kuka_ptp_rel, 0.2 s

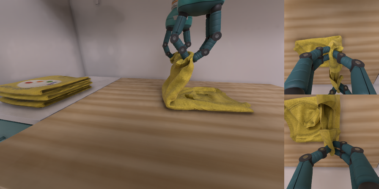R joints 116 50 -66 76 94 -101 -31, 595 -130 152, -1 0 -100, 13 99 0, 0, tips 0 -8 143, 12 9 145, -12 9 145. L joints 125 21 -68 80 -84 99 163, 449 -123 152, 0 0 -100, 25 97 1, 2, tips 0 10 143, 12 -10 145, -12 -9 145. Torso joints 372. Base. Head 0 22. Camera 186 0 151, 93 0 -38, 0 -100 0

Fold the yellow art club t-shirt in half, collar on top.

R: GRIP(0.0)
L: GRIP(0.0)
SET_base({forward -0.7, left -2.8, turn_left 0.00})
